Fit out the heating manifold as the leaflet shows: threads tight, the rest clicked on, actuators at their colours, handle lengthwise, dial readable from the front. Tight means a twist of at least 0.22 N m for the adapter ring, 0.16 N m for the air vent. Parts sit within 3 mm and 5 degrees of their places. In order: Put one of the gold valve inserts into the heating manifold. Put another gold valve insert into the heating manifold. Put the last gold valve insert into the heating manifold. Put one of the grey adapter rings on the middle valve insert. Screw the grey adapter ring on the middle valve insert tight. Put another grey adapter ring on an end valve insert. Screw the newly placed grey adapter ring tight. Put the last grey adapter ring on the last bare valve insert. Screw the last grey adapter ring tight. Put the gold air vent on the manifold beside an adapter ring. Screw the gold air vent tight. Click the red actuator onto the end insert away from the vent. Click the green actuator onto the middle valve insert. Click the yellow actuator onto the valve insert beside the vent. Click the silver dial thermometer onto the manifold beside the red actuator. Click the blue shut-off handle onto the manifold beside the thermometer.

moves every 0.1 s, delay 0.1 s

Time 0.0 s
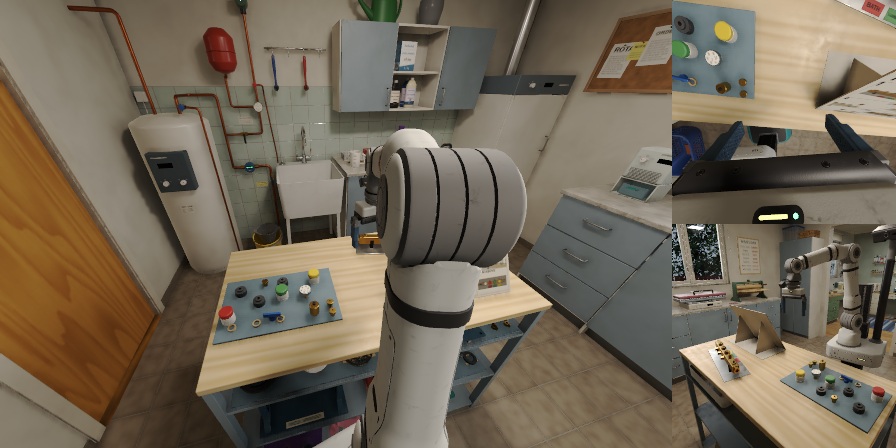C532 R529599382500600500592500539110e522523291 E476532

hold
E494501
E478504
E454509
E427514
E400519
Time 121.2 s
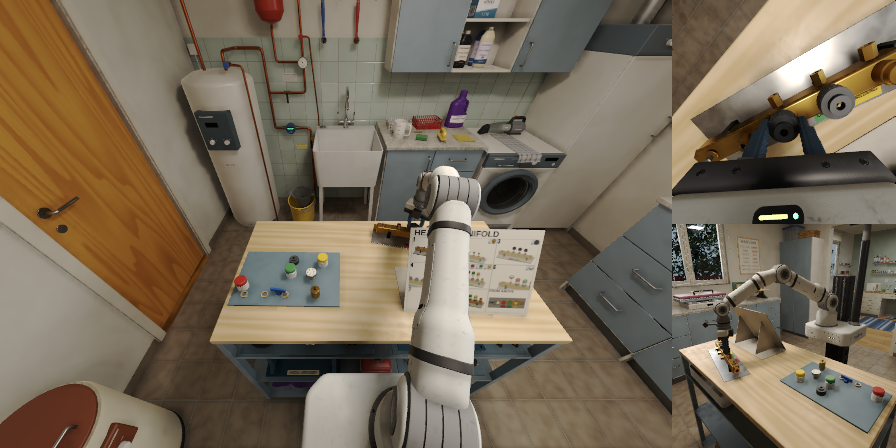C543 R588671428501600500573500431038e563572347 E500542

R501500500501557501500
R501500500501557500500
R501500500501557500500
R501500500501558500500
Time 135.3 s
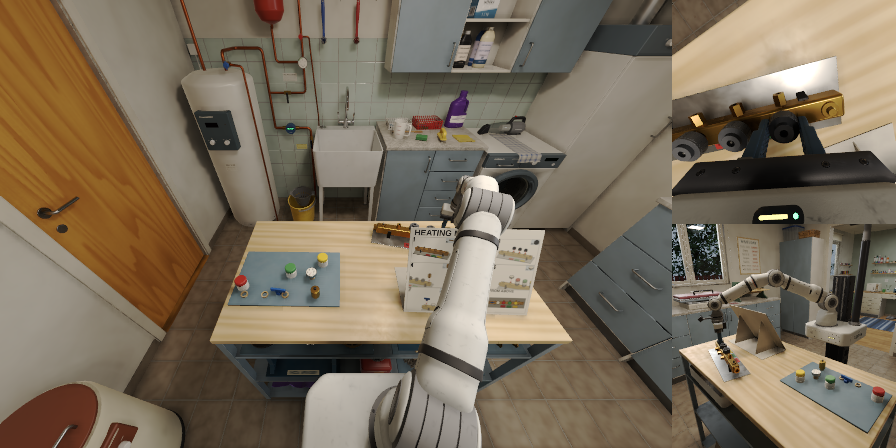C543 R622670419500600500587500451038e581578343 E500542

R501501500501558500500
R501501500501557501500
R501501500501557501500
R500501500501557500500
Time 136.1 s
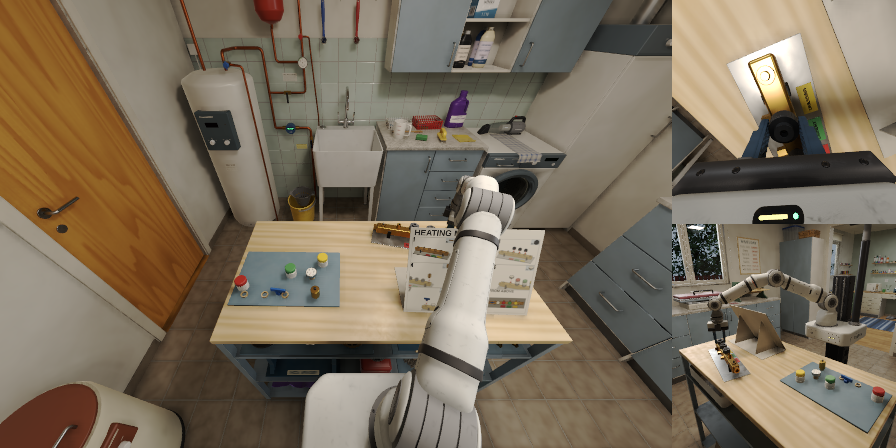C543 R622670419500600500443500418038e581578342 E500542

R500501500501556500500
R500501500501552500500
R500501500501544500500
R500501500500527500500
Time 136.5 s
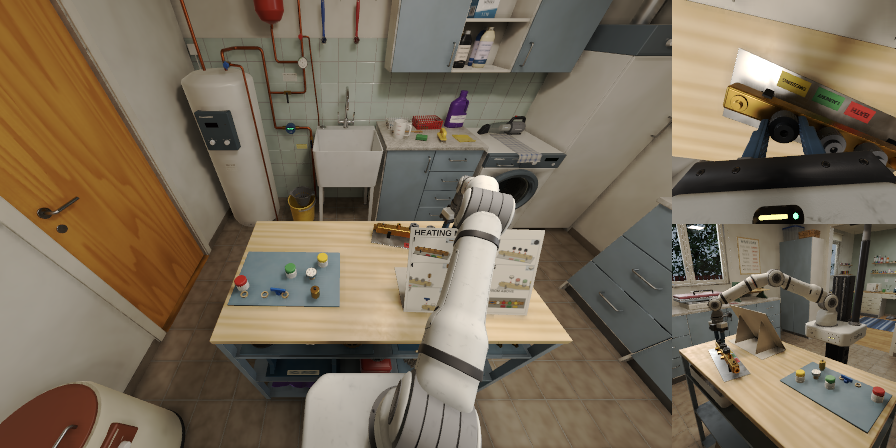C543 R622670419500600500401500485038e581578342 E500542

hold
hold
R500500500500500500500
hold
R500501500500500500510
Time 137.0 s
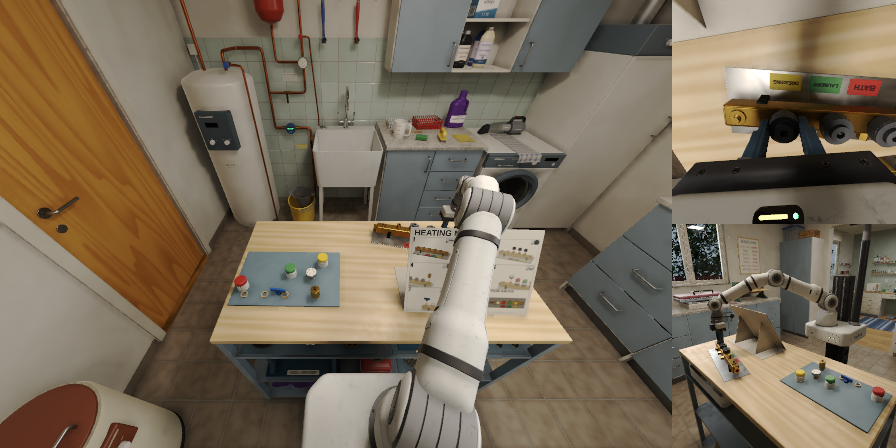C543 R622670419500600500400500509038e581577342 E500542

hold
hold
R500499500
R500499500500496500500
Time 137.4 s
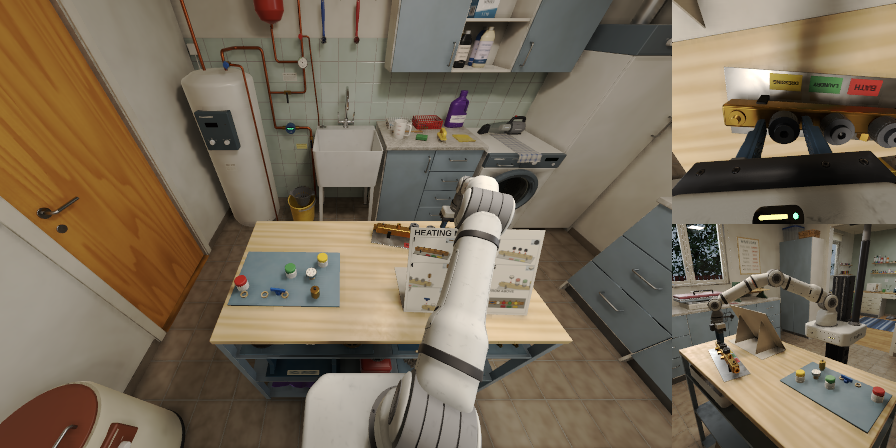C543 R622671419500600500400500509048e581578342 E500542

R500499500500477500500
R500500500500456500500
R500500500500445500500
R500500500500443500500
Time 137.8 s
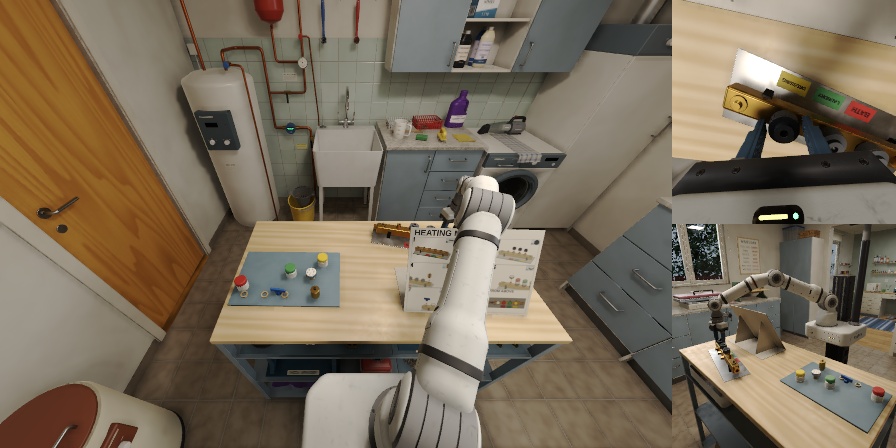C543 R622670419500600500405500467048e581578342 E500542

R500499500500443500500
R500499500500443500500
R500499500501443500500
R500500500500443500500
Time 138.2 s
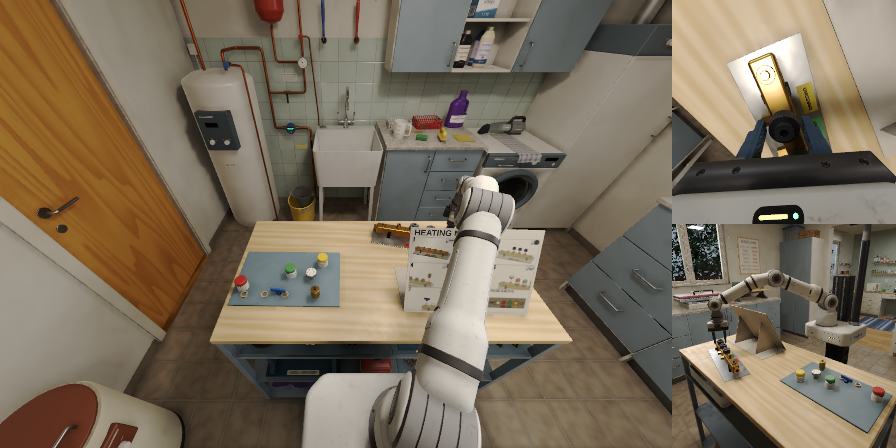C543 R622670419500600500461500408048e581578342 E500542

R500500499500443500500
R500500500500443500500
R500500500500443500500
R500500500500443499500
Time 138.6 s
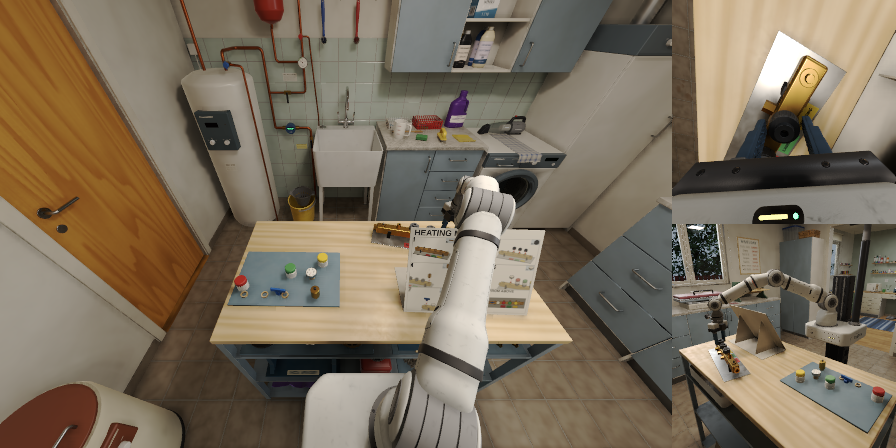C543 R622670419500600500541500409048e581578342 E500542

R500500500500443499500
R500499500500443500500
R500499500500443500500
R500500500500443500500
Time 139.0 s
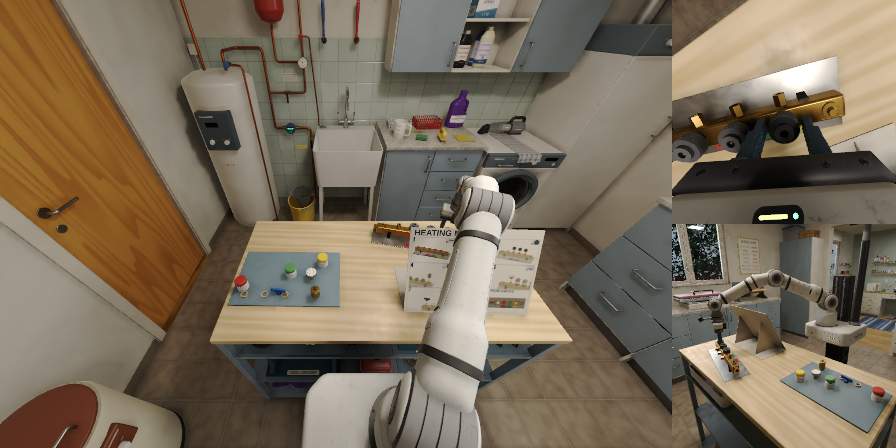C543 R622670419500600500595500470048e581578342 E500542

R500500500500443500500
R500500500500443499500
R500500499500443499500
R499499499500443500500
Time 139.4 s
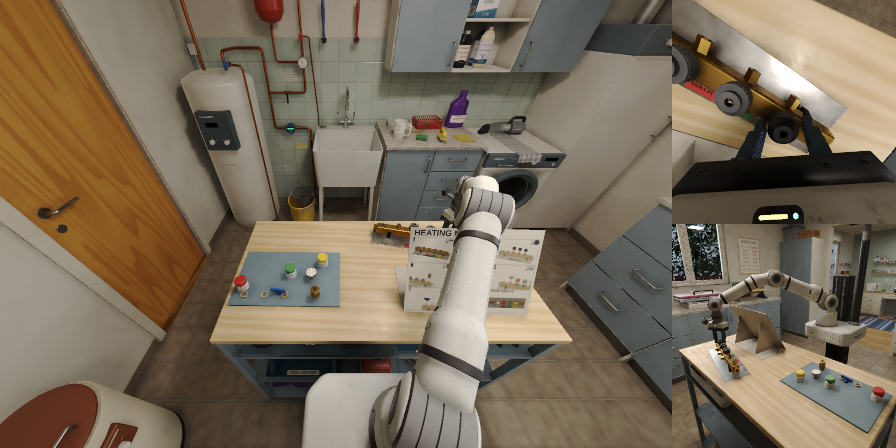C543 R622670419500600500587500550048e581578342 E500542

R500499500500443500500
R501500500500447500500
R500500500500466500500
R500500500500487500500
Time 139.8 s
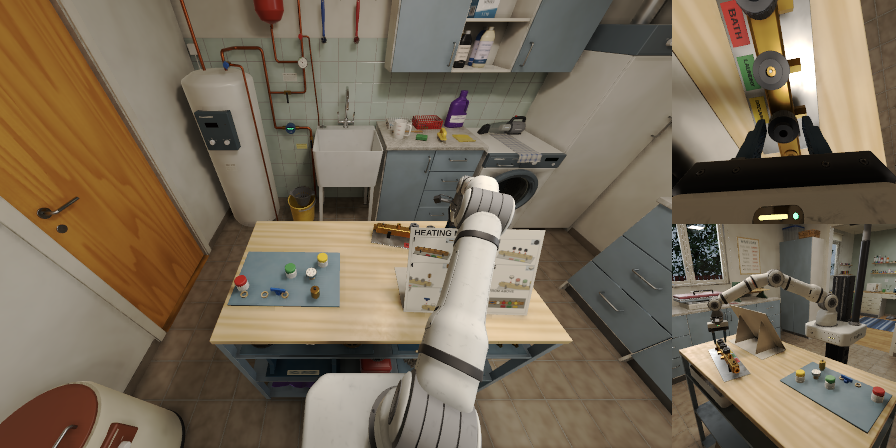C543 R622670419500600500527500596048e581578342 E500542

hold
R500500500500500500460
R500500500500500500460
R500500500500501500460
R500500500500501500460
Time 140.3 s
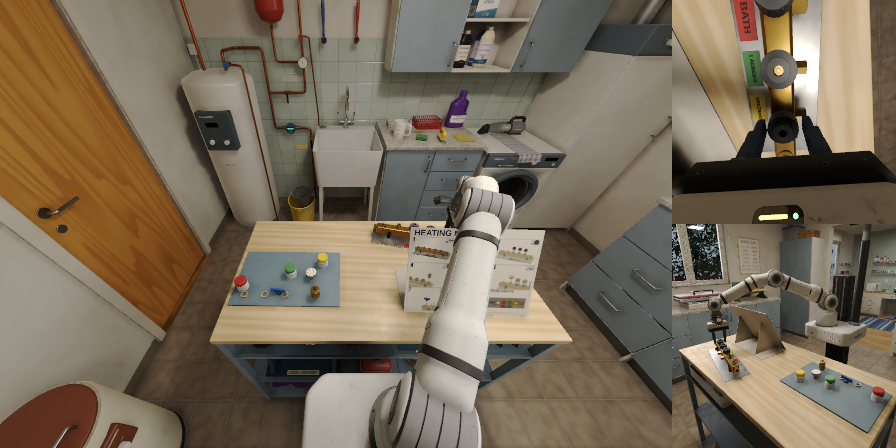C543 R622670419500600500522500598044e581578342 E500542

R500499501501500500461
hold
R500499501500504500500
R500500501500523500500
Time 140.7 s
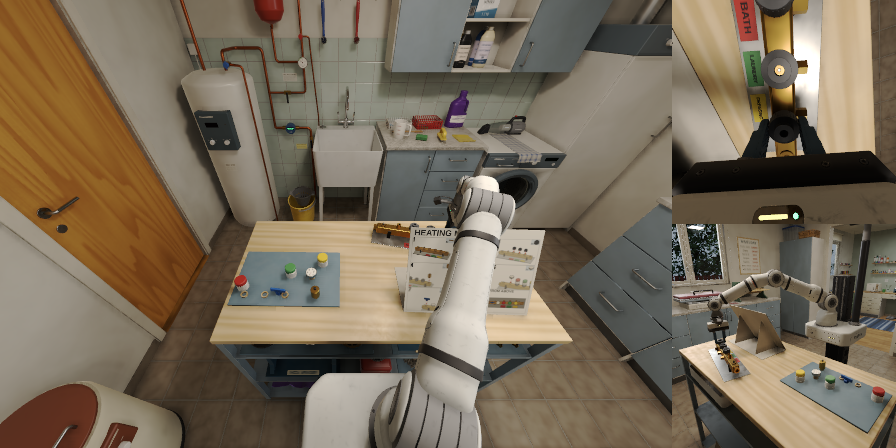C543 R622670419500600500522500598038e581578342 E500542

R500500501501544500500
R500500501500555500500
R500500501500557500500
R500500501500557500500
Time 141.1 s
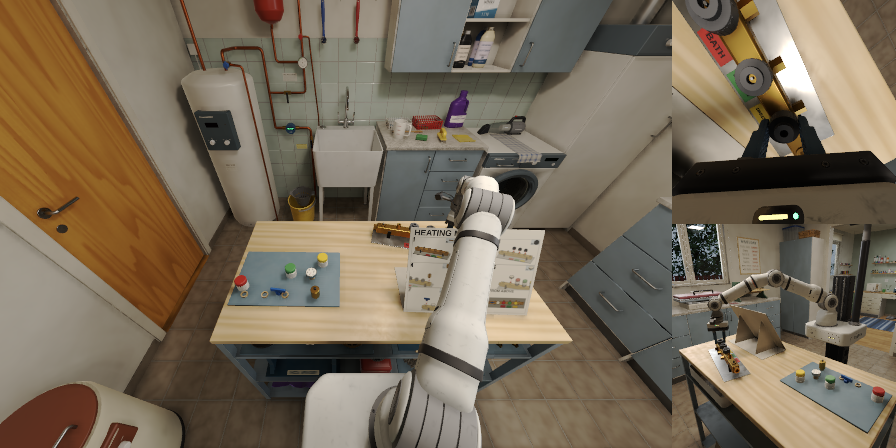C543 R622670419500600500568500573038e581578342 E500542

R500500501500558500500
R500500501500558500500
R500500501500557500500
R500500501500557500500
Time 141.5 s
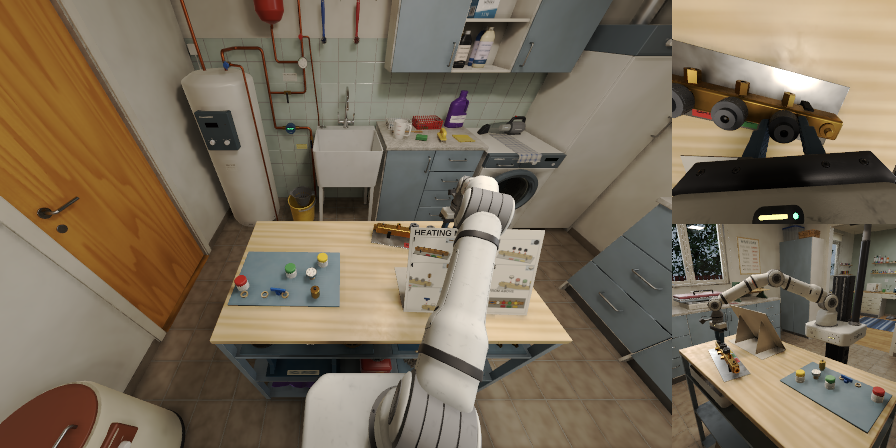C543 R622670419500600500600500499038e581578342 E500542

R500500501500558500500
R500500501500558500500
R500500501500558500500
R500500501500557500500
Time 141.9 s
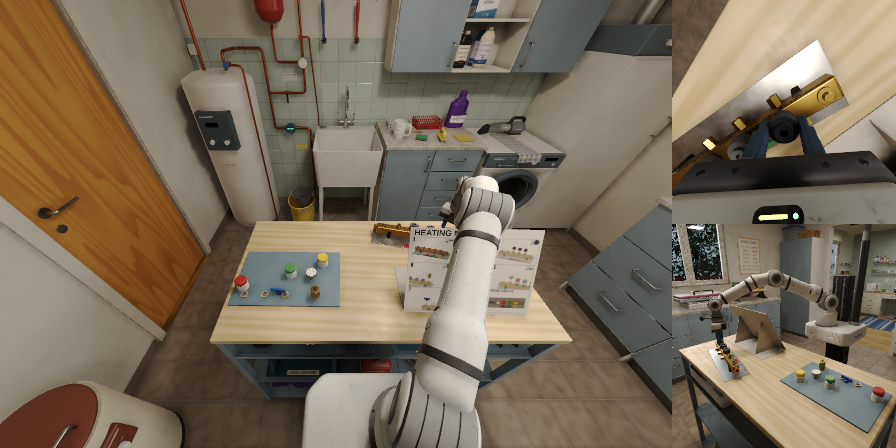C543 R622671419500600500566500425038e581578342 E500542

R500500501500557500500
R500500501500558500500
R500500501501558500500
R500500501501558500500
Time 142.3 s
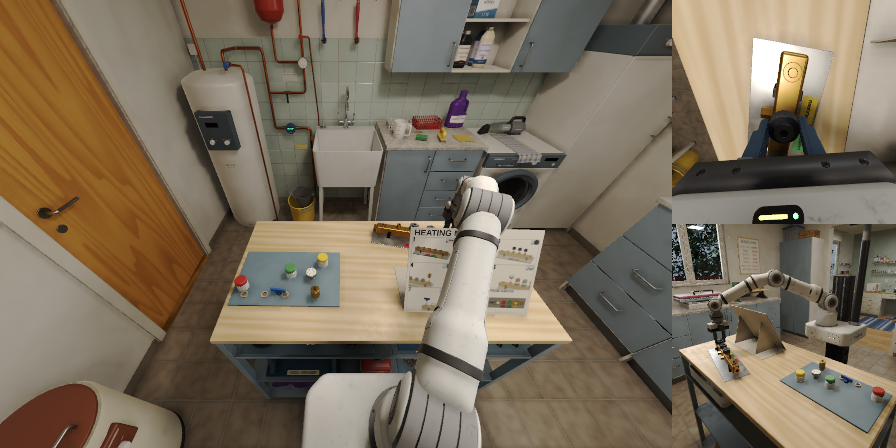C543 R622671419500600500489500401038e581578342 E500542

R500500501500557501500
R500500501501557501500
R500500501501557500500
R500500501501557500500
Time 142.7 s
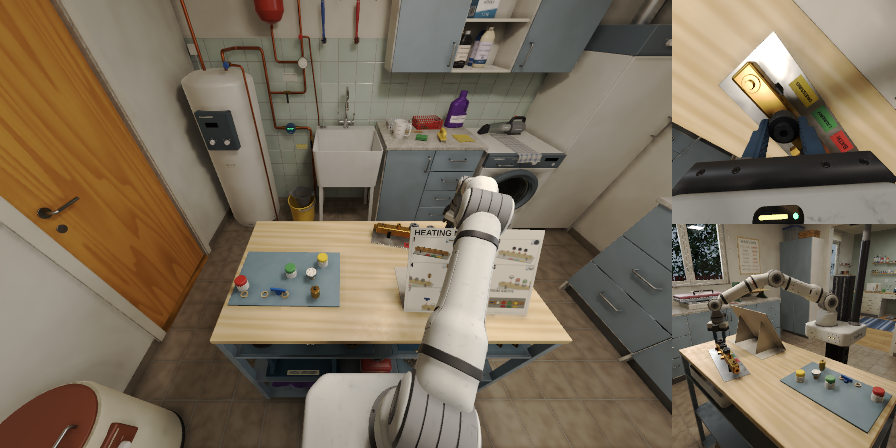C543 R622671419500600500426500433038e581578342 E500542

R500500501501553500500
R500500501501534500500
R500500501501513500500
hold
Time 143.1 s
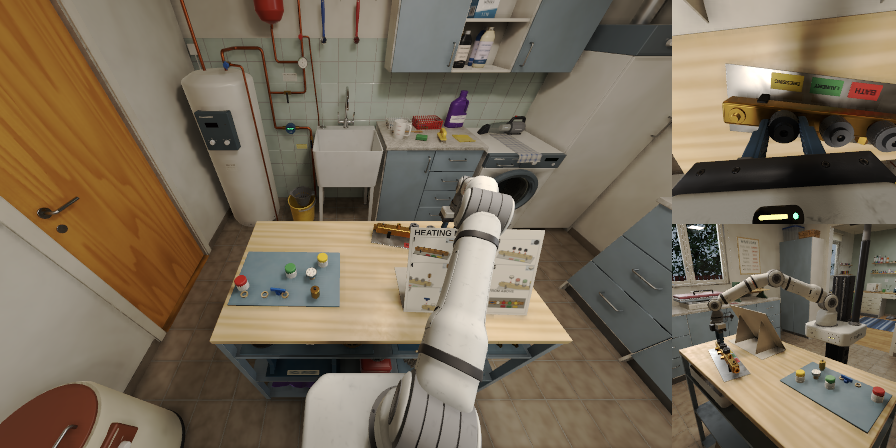C543 R622671419500600500400500507038e581578342 E500542

hold
R500499501500500500510
hold
hold
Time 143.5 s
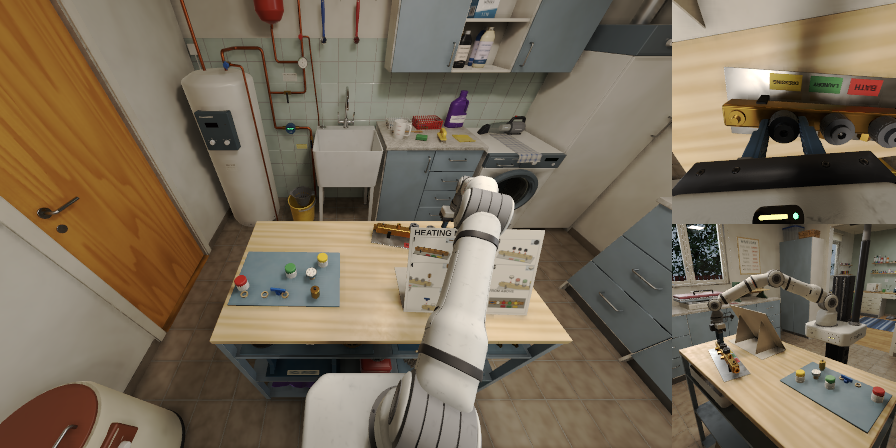C543 R622671419500600499400500510039e581578342 E500542

hold
R500500499501496500500
R500500499501477500500
R500500499500456500500
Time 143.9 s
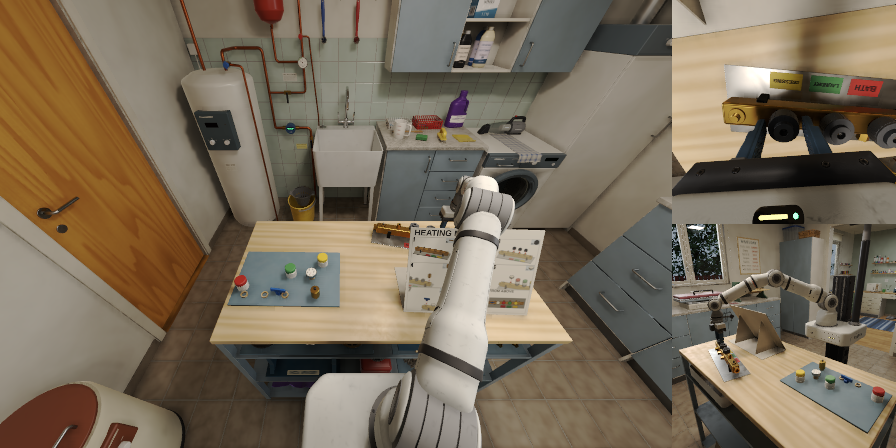C543 R622671419500600500400500504048e581578342 E500542

R500500500500445500500
R500500500500443500500
R500499500500443500500
R500499500500443499500
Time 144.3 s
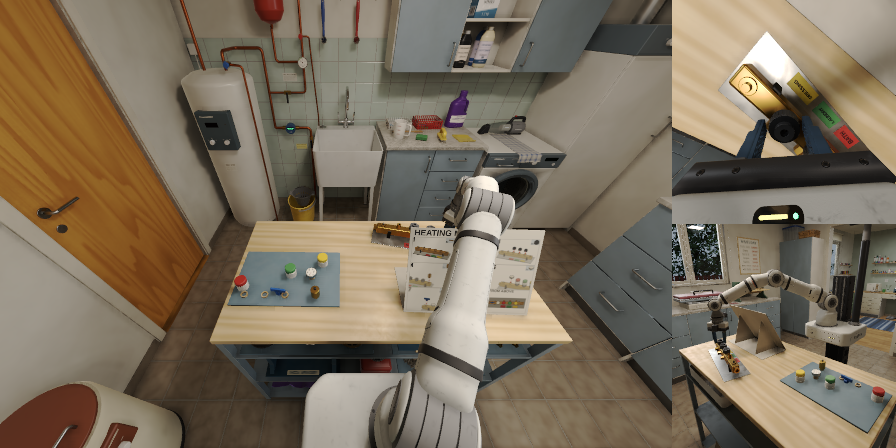C543 R622671419500600500427500432048e581578342 E500542

R500500500500443499500
R500500499500443500500
R500500499500443500500
R500500500500443500500
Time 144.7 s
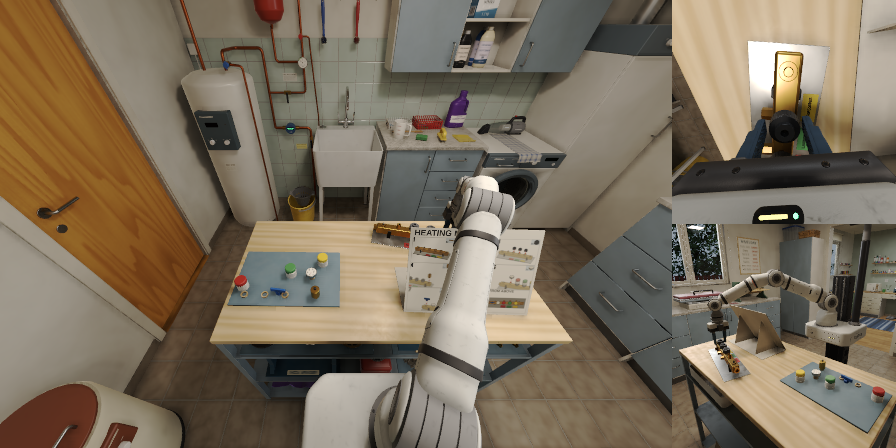C543 R622671419500600500501500400048e581578342 E500542

R500499500500443500500
R500500500500443500500
R500500500500443499500
R500500500500443499500
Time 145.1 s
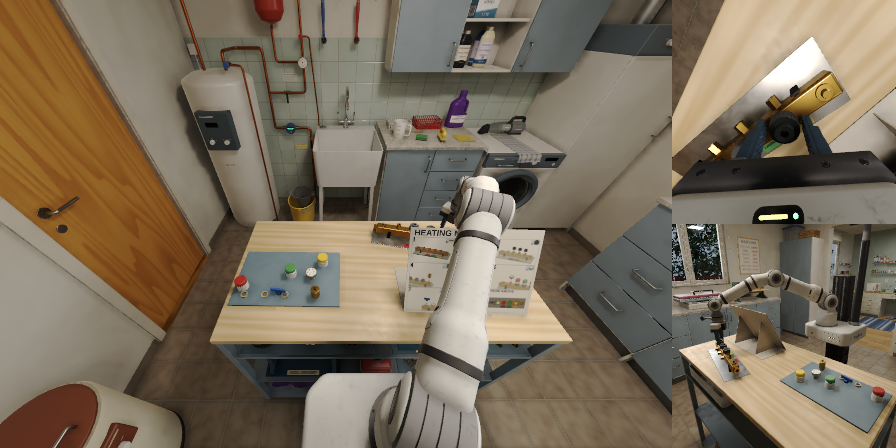C543 R622671419500600500575501433048e581578342 E500542

R500499500500443499500
R500499499500443500500
R500500499500443500500
R500500500500443500500
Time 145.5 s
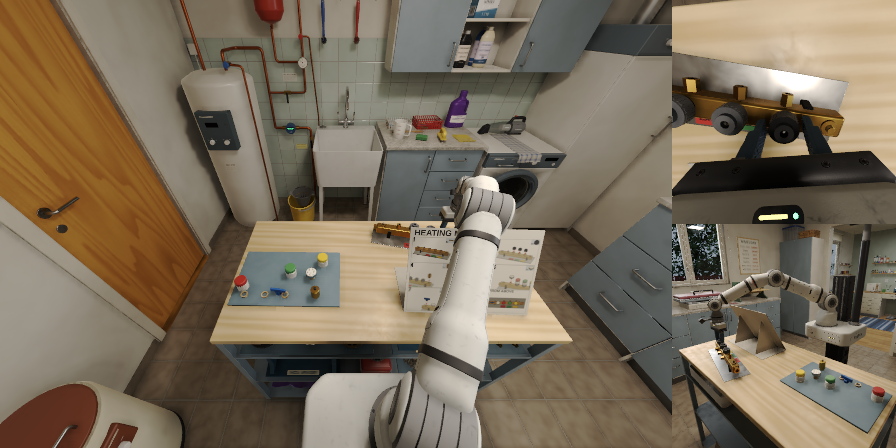C543 R622671419500600500599500511048e581578342 E500542

R500500500500443499500
R500500500500443499500
R500499500500443499500
R500499500500447500500
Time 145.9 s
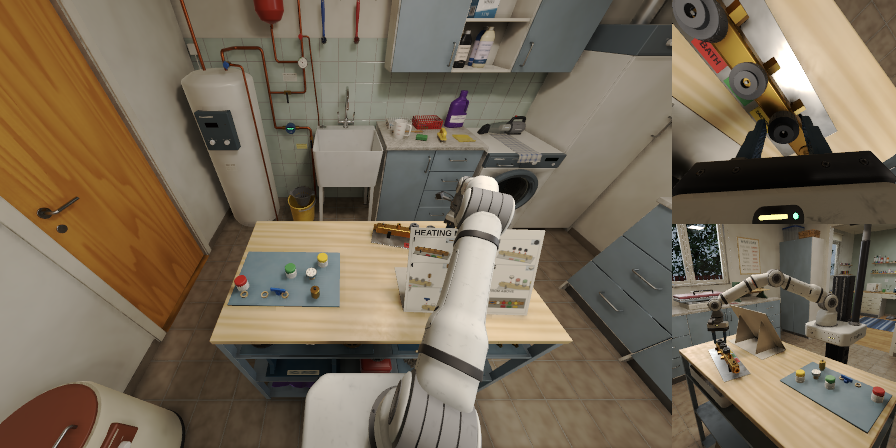C543 R622671419500600500559500581048e581578342 E500542

R500500500500466500500
R500500500500487500500
hold
R500500500500500500460
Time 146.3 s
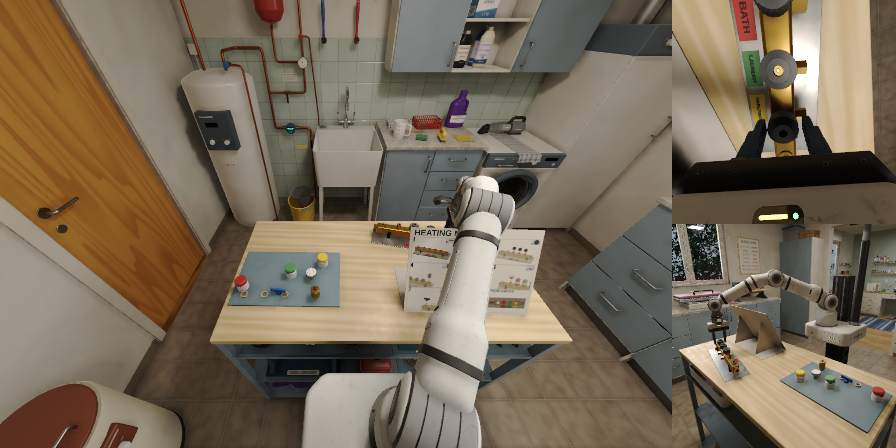C543 R622671419500600500522500598048e581578342 E500542

R500500499500500500460
R500500499500500500460
hold
R500499500500501500461
hold
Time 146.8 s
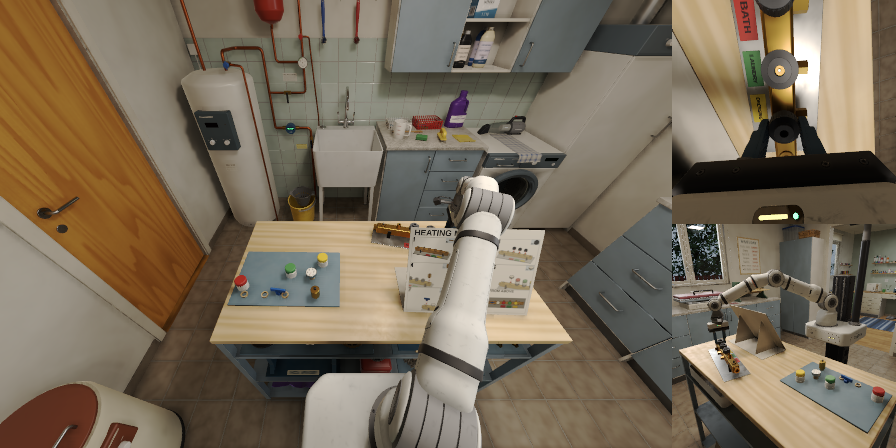C543 R622671419500600500522500598038e581578342 E500542

R500499501500504500500
R500499501500522500500
R500499501500543500500
R500499501500555500500
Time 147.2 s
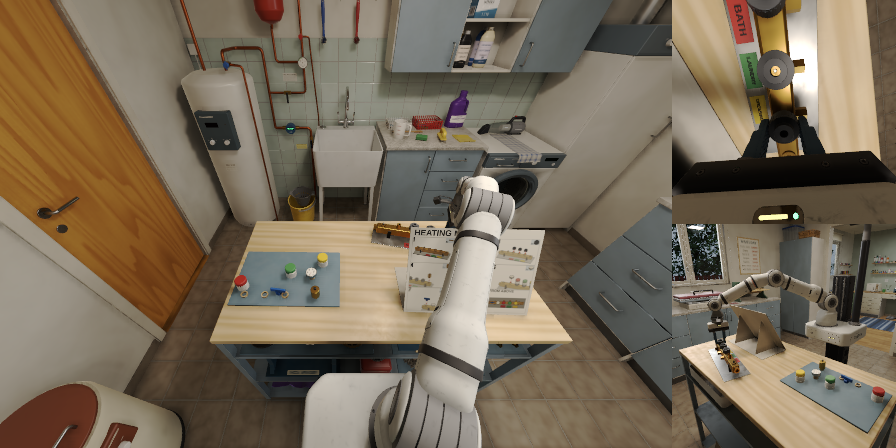C543 R622671419500600500534500594038e581578342 E500542

R500499501500558500500
R500499501500558500500
R500499501500558500500
R500499501500558500500
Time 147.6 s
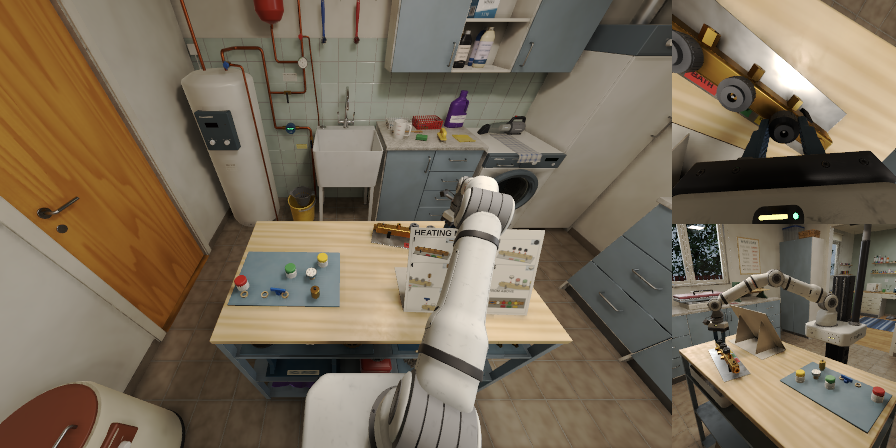C543 R622671419500600500592500540038e581578342 E500542

R500499501500558500500
R500499501501557501500
R500499501501557500500
R500499501500558500500
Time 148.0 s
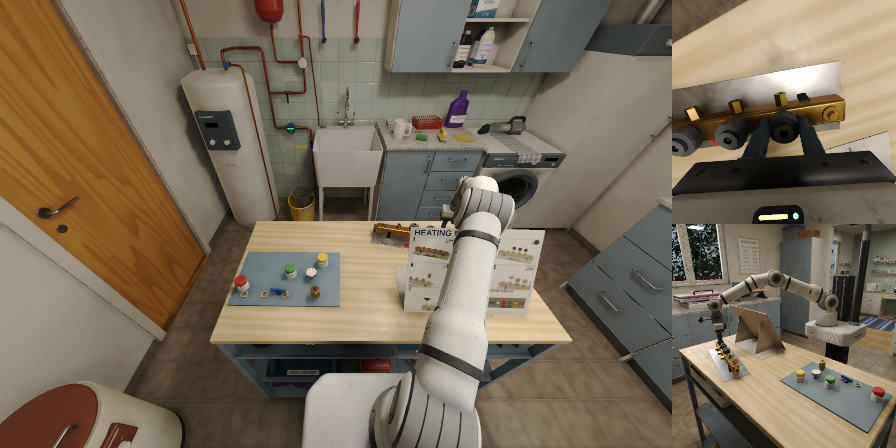C543 R622671419500600500591500459038e581578342 E500542

R500499501501558501500
R500499501501558500500
R500499501501557500500
R500499501501557500500
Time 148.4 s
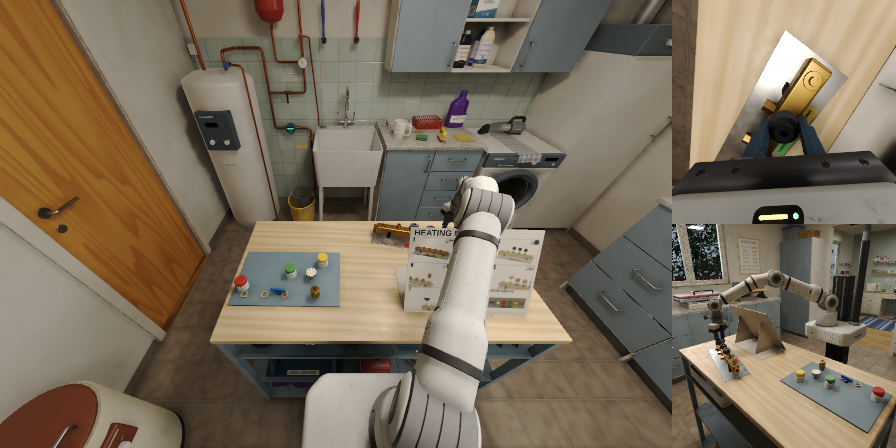C543 R622671419500600500530500405037e581578342 E500542

R500499501501557500500
R500499501501558500500
R500499501501558500500
R500499501501557500500
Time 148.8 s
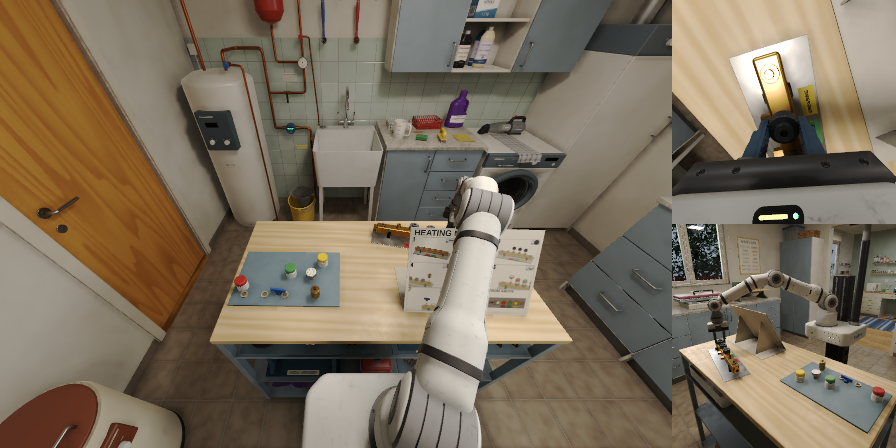C543 R622671419500600499450500414037e581578342 E500542

R500499501501557500500
R500499501501557500500
R500499501501553500500
R500499501501534500500
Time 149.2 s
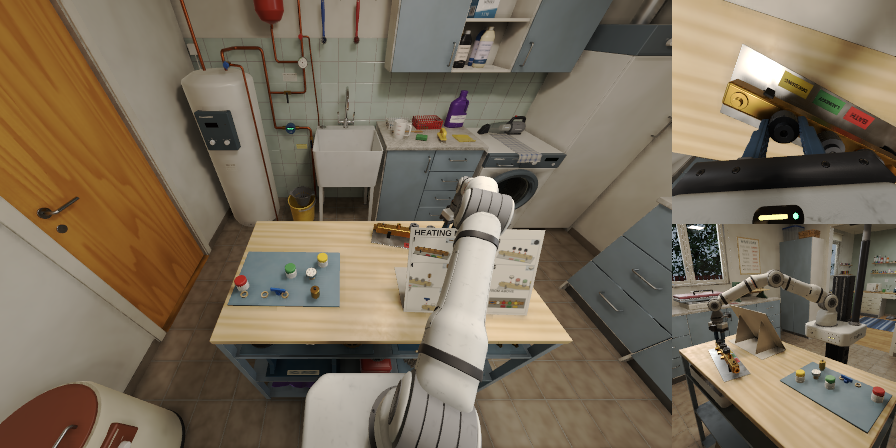C543 R622671419500600500402500479037e581578342 E500542

hold
hold
hold
R500499501501500500511
hold
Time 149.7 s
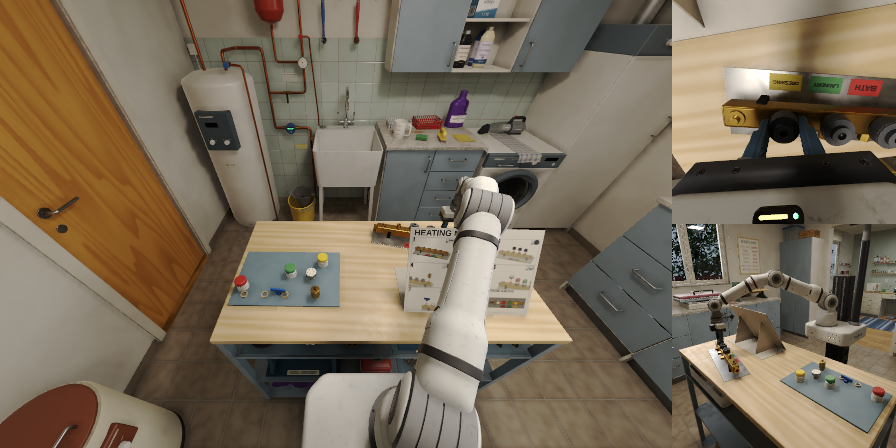C543 R622671419500600500400500509037e581578342 E500542

hold
hold
R500500499500487500500
R500500499500465500500
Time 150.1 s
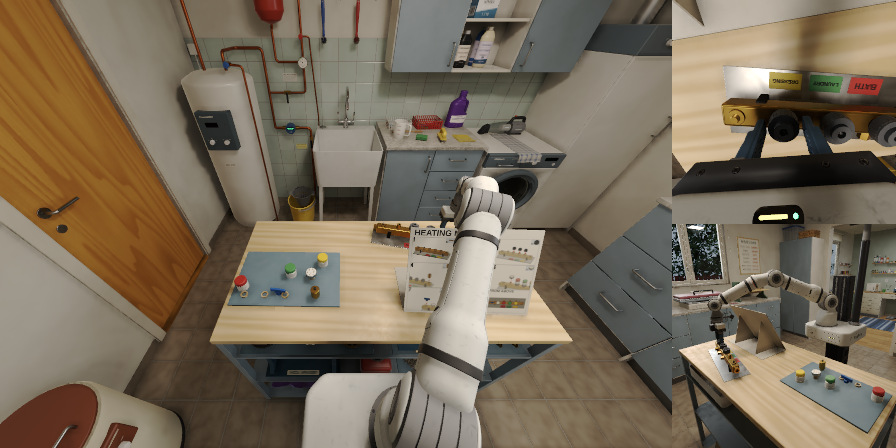C543 R622671419500600500400500509048e581578342 E500542

R500500500500450499500
R500500500500444499500
R500500500500443500500
R500500499500443500500
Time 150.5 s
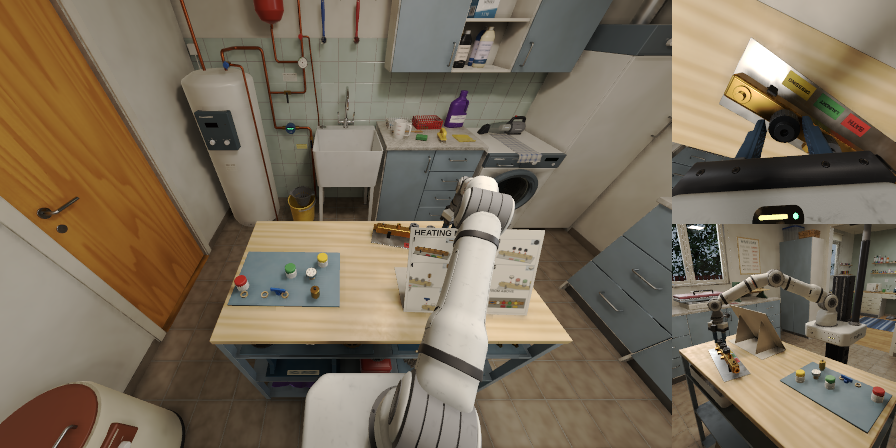C543 R622671419500600500414501449048e581578342 E500542

R500500499500443500500
R500499500500443500500
R500499500500443500500
R500500500500443499500
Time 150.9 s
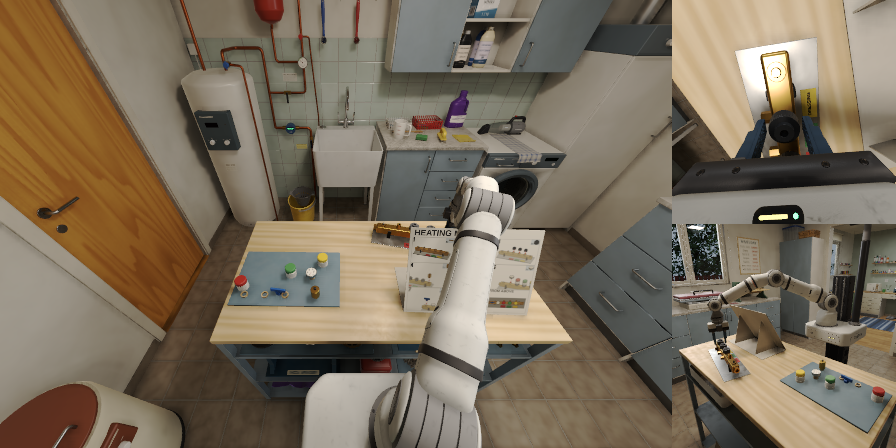C543 R622671419500600500480500402048e581578342 E500542

R500500500500443499500
R500499500500443500500
R500500500500443500500
R500500499500443500500
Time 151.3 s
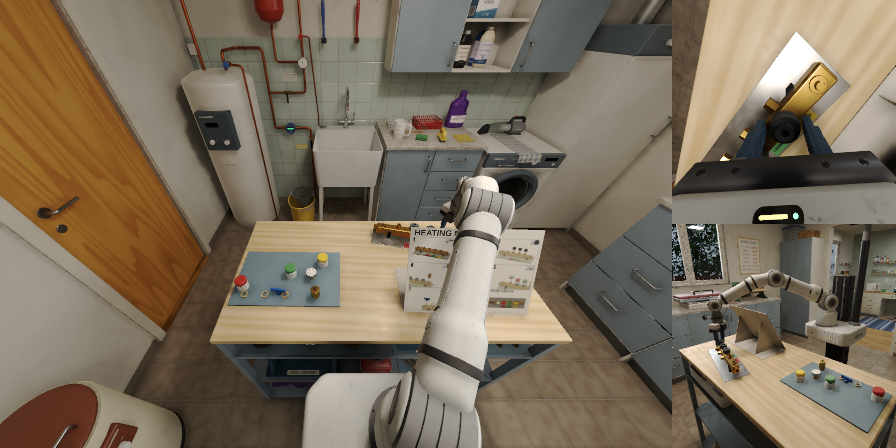C543 R622671419500600500559500419048e581578342 E500542

R500500499500442499500
R500499500500443499500
R500499500500443500500
R500500500500443500500
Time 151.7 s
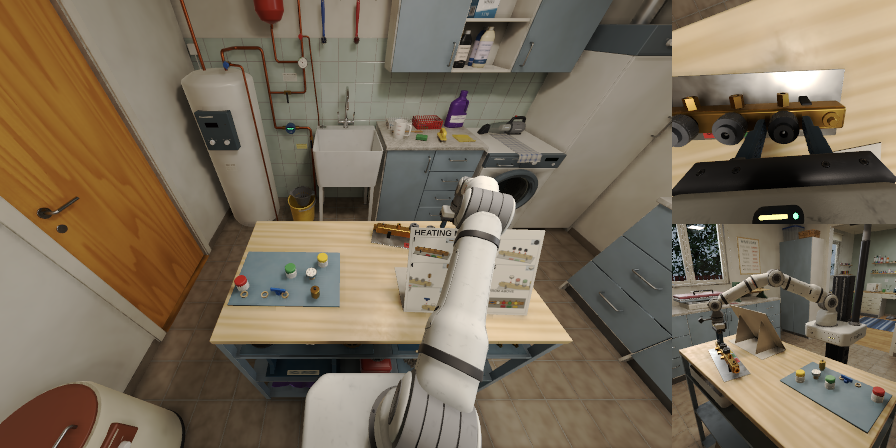C543 R622671419500600501600500490048e581578342 E500542

R500500500500443499500
R500500500500443499500
R500499500500443499500
R500500500500443500500
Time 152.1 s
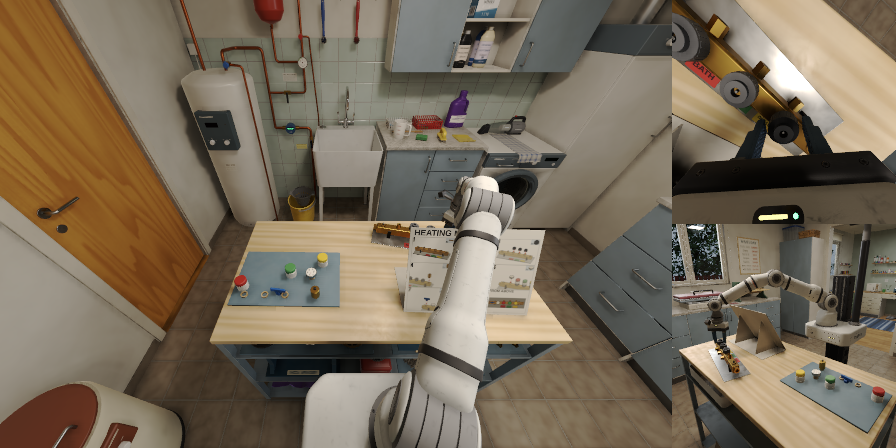C543 R622671419500600500574500567048e581578342 E500542

R500500500500456500500
R500500499500478500500
hold
hold
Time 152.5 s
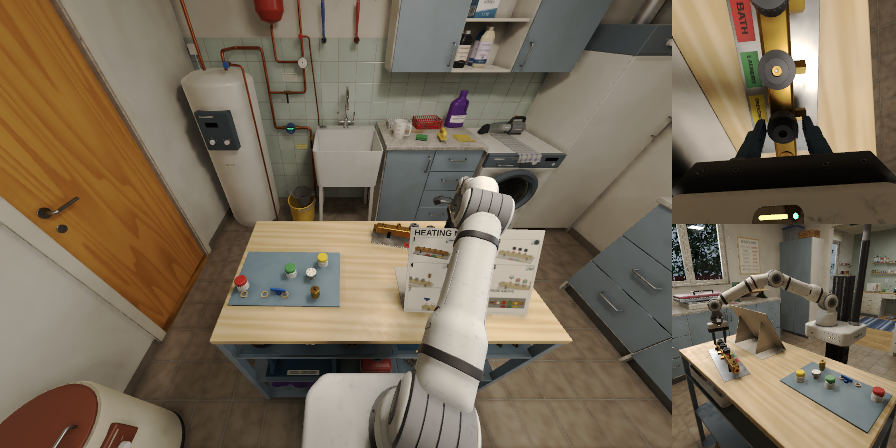C543 R622671419500600500523500597048e581578342 E500542

R500499500500500500460
R500500500500500500460
R500500500500500500460
R500500500500500500460
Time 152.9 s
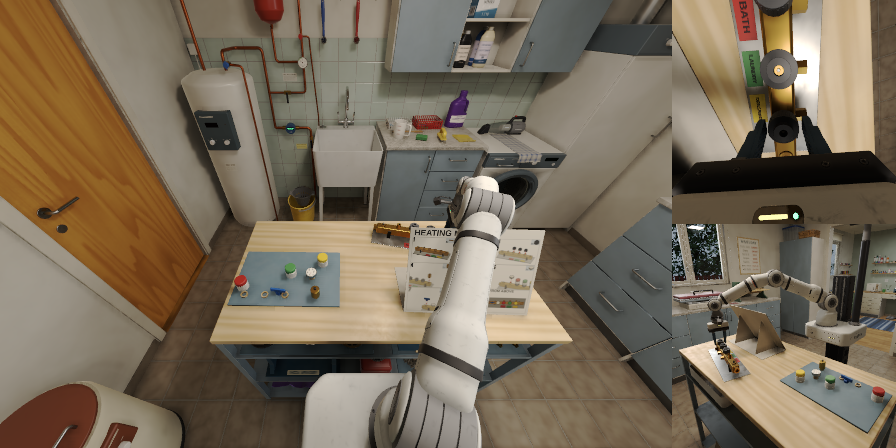C543 R622671419500600500522500598042e581578342 E500542

R500499500500500500462
hold
R500499501500513500500
R500499501500534500500
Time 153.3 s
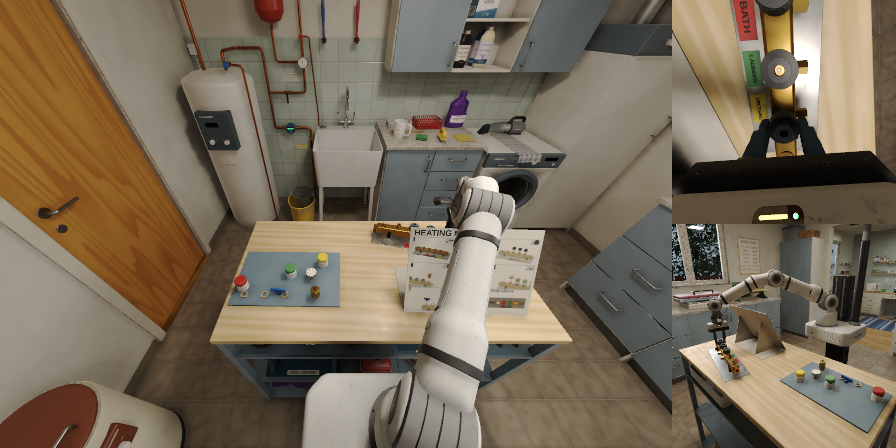C543 R622671419500600500524500597037e581578342 E500542

R500499501500550500500
R500499501500557500500
R500499501500558500500
R500499501500558500500
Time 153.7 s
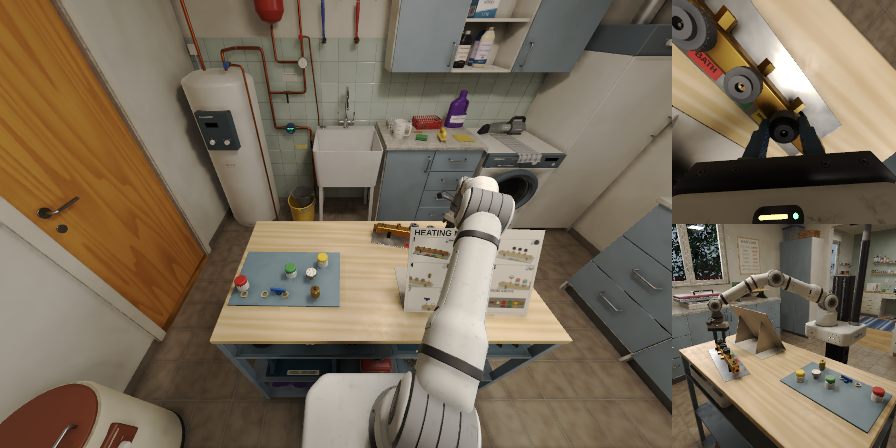C543 R622671419500600500582500558037e581578342 E500542

R500499501500557500500
R500499501500557500500
R500499501500558500500
R500499501500558500500
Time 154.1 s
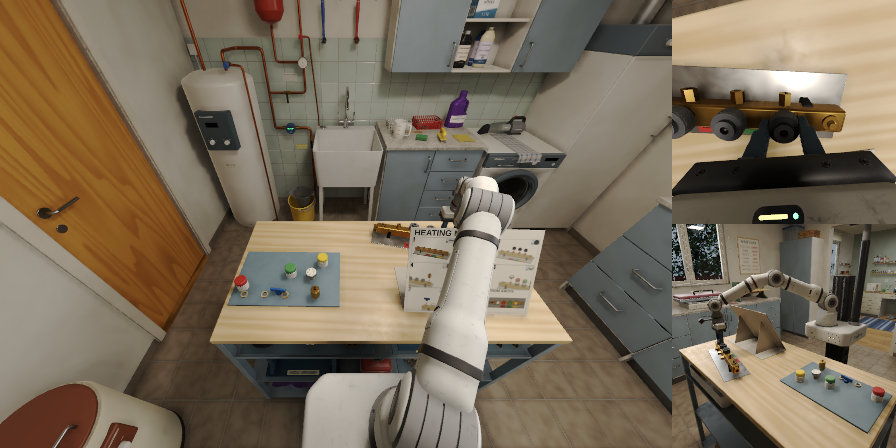C543 R622671419500600500598500479037e581578342 E500542

R500499501500558500500
R500499501500558500500
R500499501501558500500
R500499501501557500500
